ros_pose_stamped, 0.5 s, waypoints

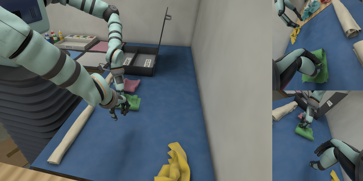R 490 -121 102, 0 0 -100, 41 91 0, 26, tips 13 20 105, 18 59 106, 3 58 105. L 411 77 30, -12 16 -98, -60 78 21, 0, tips 13 -36 102, 18 -47 104, 3 -47 104. Base. Camera 662 -528 527, -21 79 -58, 97 25 0
right_pose: {position: {x: 0.4897, y: -0.1207, z: 0.1019}, orientation: {x: 0.207, y: 0.978, z: 0.000, w: 0.002}}
right_gripper: {position: 0.0262}
right_thumb: {thumb_x: 0.0127, thumb_y: 0.0198, thumb_z: 0.1046}
right_index: {index_x: 0.0175, index_y: 0.0588, index_z: 0.1057}
right_middle: {middle_x: 0.0034, middle_y: 0.0584, middle_z: 0.1051}
left_pose: {position: {x: 0.4110, y: 0.0768, z: 0.0299}, orientation: {x: 0.320, y: -0.942, z: -0.099, w: 0.033}}
left_gripper: {position: 0.0000}
left_thumb: {thumb_x: 0.0131, thumb_y: -0.0358, thumb_z: 0.1022}
left_index: {index_x: 0.0177, index_y: -0.0470, index_z: 0.1043}
left_middle: {middle_x: 0.0032, middle_y: -0.0474, middle_z: 0.1041}
base: {forward: 0.0000, left: 0.0000, turn_left: 0.000}

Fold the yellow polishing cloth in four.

right_pose: {position: {x: 0.4896, y: -0.1206, z: 0.1021}, orientation: {x: 0.207, y: 0.978, z: 0.001, w: 0.002}}
right_thumb: {thumb_x: 0.0129, thumb_y: 0.0199, thumb_z: 0.1046}
right_middle: {middle_x: 0.0033, middle_y: 0.0586, middle_z: 0.1047}
left_pose: {position: {x: 0.4057, y: 0.0845, z: 0.0313}, orientation: {x: 0.319, y: -0.942, z: -0.100, w: 0.032}}
left_gripper: {position: 0.0207}
left_thumb: {thumb_x: 0.0131, thumb_y: -0.0239, thumb_z: 0.1047}
left_index: {index_x: 0.0177, index_y: -0.0543, index_z: 0.1060}
left_middle: {middle_x: 0.0033, middle_y: -0.0549, middle_z: 0.1058}
base: {forward: -0.0001, left: 0.0000, turn_left: 0.000}
